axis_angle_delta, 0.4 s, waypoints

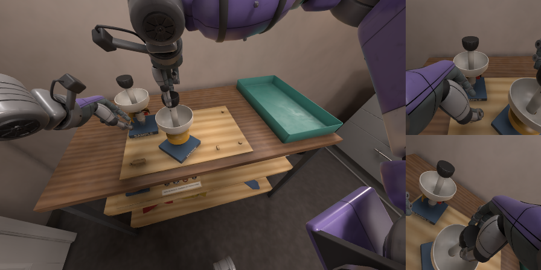R 531 -81 240, 0 0 -100, 98 -20 0, 45, tips 17 16 125, 24 74 125, 5 77 125, -10 43 56. L 541 52 182, 6 -53 -85, -100 -10 0, 16, tips 15 -25 124, 15 -69 126, 7 -44 74, -10 -40 66. Base. Head -24 47. Camera 177 -32 447, 62 -27 -73, -40 -92 0

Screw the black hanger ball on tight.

right position: -0.1 0.0 0.0; rotation: 0.32 -0.21 -0.92 0.2; gripper: 6.1; thumb: -0.2 -1.0 0.0; index: 0.0 1.1 0.0; middle: 0.1 1.1 0.0; ring: 0.0 -0.1 0.5
left position: 0.0 0.0 0.0; gripper: 1.6; thumb: 0.0 0.0 0.0; index: 0.1 0.0 0.0; middle: 0.0 0.0 -0.1; ring: 0.0 0.0 0.0
base: 0.0 0.0 0.0
